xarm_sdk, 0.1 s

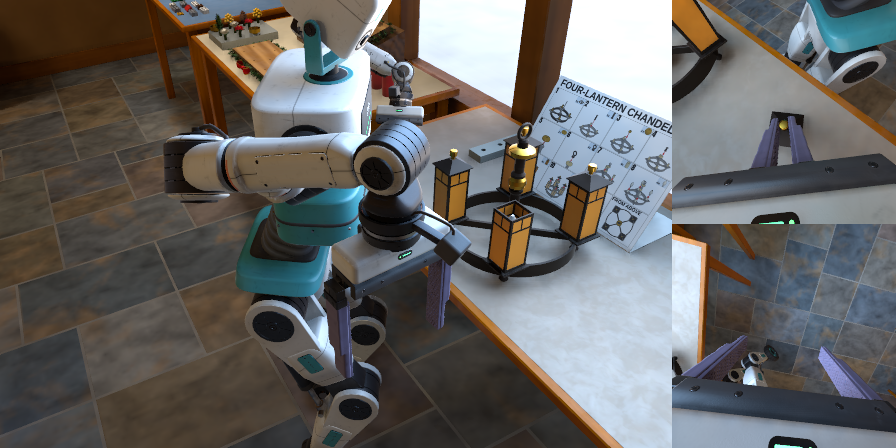R 234 -619 1145, 0 0 -100, -77 -64 0, 128. L 190 332 830, -4 -57 -82, -100 6 0, 17. Base. Camera 264 -1138 1701, -14 80 -59, 99 13 -5
right.set_servo_cartesian([233.9, -619.2, 1144.6, -180.0, 0.0, -50.0])
right.set_gripper_position(850)
left.set_servo_cartesian([190.1, 332.2, 830.3, 180.0, -35.0, -93.7])
left.set_gripper_position(110)
base.move(0.0, 0.0, 0.0)

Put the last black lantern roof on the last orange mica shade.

left.set_servo_cartesian([191.0, 331.9, 840.3, 180.0, -35.0, -93.2])
left.set_gripper_position(6)
base.move(-0.1, 0.0, 0.0)
